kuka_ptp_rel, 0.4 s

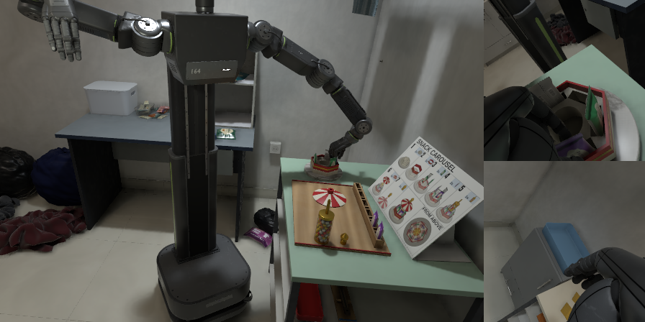R joints 52 114 -28 118 -74 70 -163, 370 -431 601, 0 0 -100, 100 0 0, 81, tips 13 -10 103, 18 89 104, 3 90 105, -11 90 102, -24 88 86. L joints 25 64 -69 39 112 -79 -153, 224 581 85, -13 18 -97, 47 88 11, 11, tips 12 -23 105, 12 -56 105, 6 -37 61, -8 -34 54, -18 -33 49. Torso joints 940. Base. Camera 1189 -438 720, -78 42 -45, 45 89 5

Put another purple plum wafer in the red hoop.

R: PTP_REL {A1 0.04, A2 0.04, A3 -0.06, A4 0.03, A5 0.02, A6 -0.03, A7 -0.01}
L: PTP_REL {A1 -0.43, A2 2.72, A3 0.24, A4 4.44, A5 0.26, A6 0.24, A7 1.92}
L: GRIP(12.5)
L: SET_ring({ring_x 0.1, ring_y 0.1, ring_z 1.1})
